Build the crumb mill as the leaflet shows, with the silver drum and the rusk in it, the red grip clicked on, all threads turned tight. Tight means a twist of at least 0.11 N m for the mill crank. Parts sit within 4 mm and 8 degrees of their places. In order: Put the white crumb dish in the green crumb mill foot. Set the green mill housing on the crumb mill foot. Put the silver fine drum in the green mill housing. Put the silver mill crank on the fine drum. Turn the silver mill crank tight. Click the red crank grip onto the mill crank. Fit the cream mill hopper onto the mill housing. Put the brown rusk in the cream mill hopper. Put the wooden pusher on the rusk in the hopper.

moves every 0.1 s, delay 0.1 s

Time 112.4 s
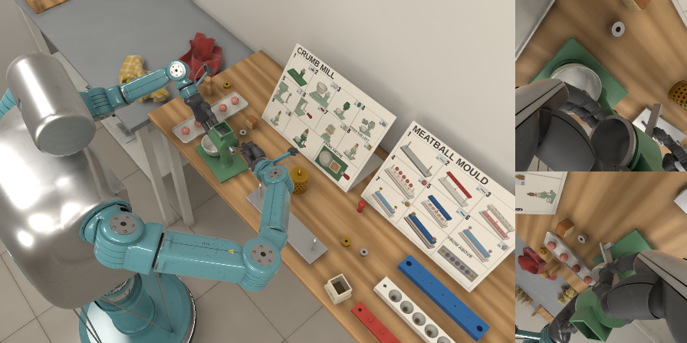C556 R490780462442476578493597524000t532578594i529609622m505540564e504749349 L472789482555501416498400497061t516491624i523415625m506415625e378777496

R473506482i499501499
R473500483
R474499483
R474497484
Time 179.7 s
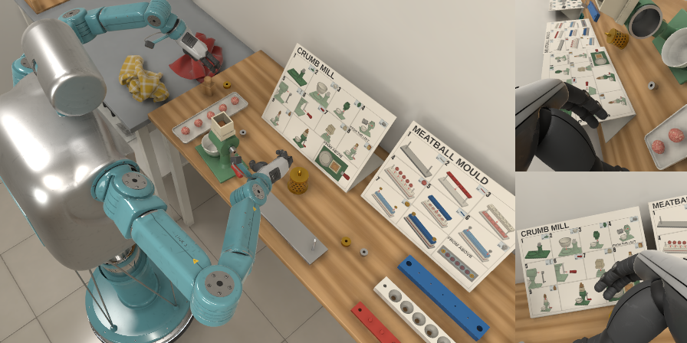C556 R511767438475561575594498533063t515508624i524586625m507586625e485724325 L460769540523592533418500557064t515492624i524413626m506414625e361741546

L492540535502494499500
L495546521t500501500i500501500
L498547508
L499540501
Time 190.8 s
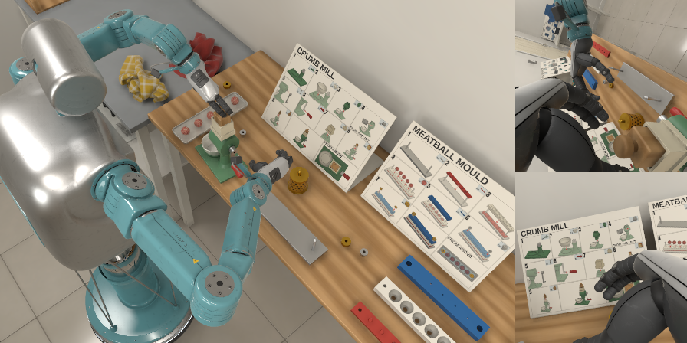C556 R511767438475561575594498533063t515508624i524586625m507586625e485724325 L477746471533591526440499580060t515491625i524416626m507416625e405729529

L500500500
hold
L499500501
L493498506
L485496512
L476493521e477498518
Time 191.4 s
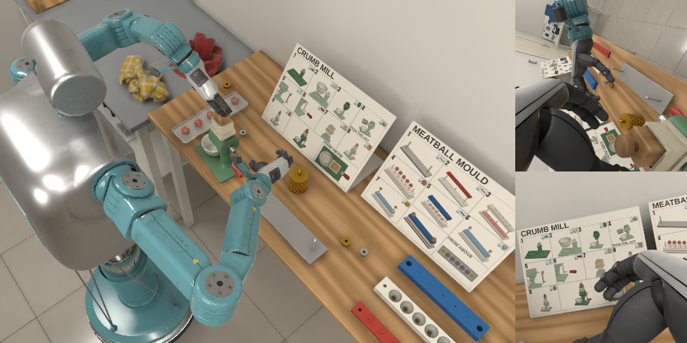C556 R511767438475561575594498533063t515508624i524586625m507586625e485724325 L475746473533591526441499580060t515491625i524416626m507416625e402729531

L468491527e468496523
L466490528
L468491526
L474493521
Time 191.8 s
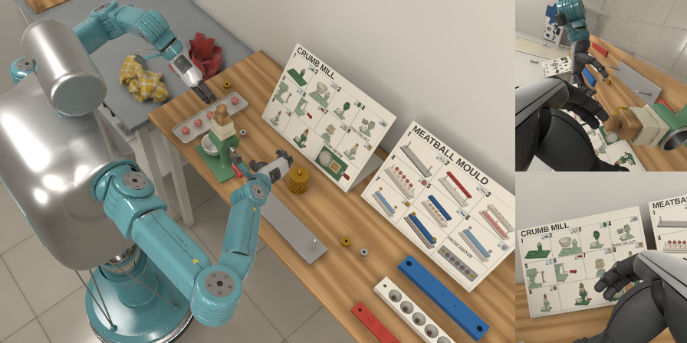C556 R511767438475561575594498533063t515508624i524586625m507586625e485724325 L462742483533591526441499580060t515491625i524416626m507416625e389728540

L480494516
L489496510
L496499504
hold
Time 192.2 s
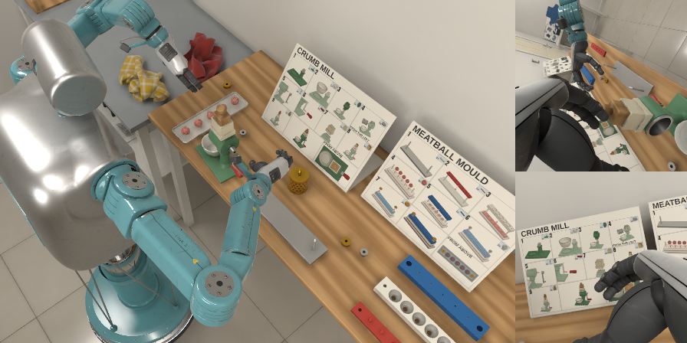C556 R511767438475561575594498533063t515508624i524586625m507586625e485724325 L455740489533591526441499580060t515491625i524416626m507416625e383728542

hold
hold
hold
hold
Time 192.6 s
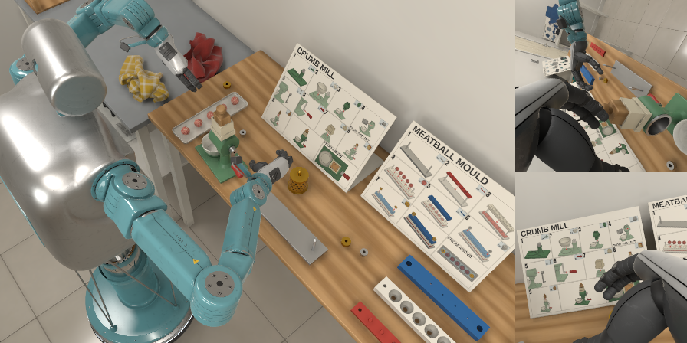C556 R511767438475561575594498533063t515508624i524586625m507586625e485724325 L455740489533591526440499580060t515491625i524416626m507416625e383728542

hold
hold
hold
hold
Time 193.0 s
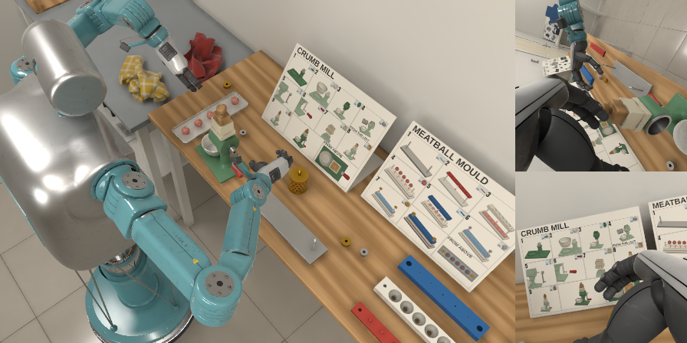C556 R511767438475561575594498533063t515508624i524586625m507586625e485724325 L455740489533591526440499580060t515491625i524416626m507416625e383728542

hold
hold
hold
hold
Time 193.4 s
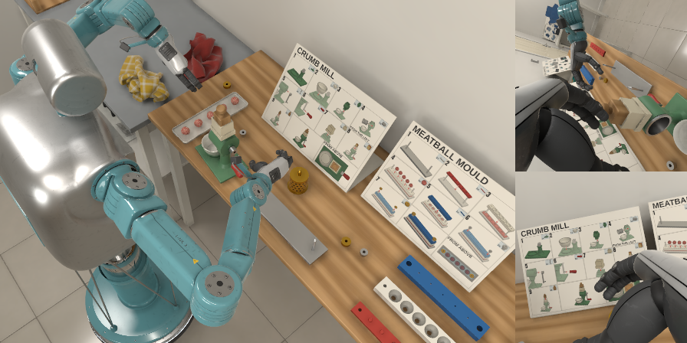C556 R511767438475561575594498533063t515508624i524586625m507586625e485724325 L455740489533591526440499580060t515491625i524416626m507416625e383728542

done
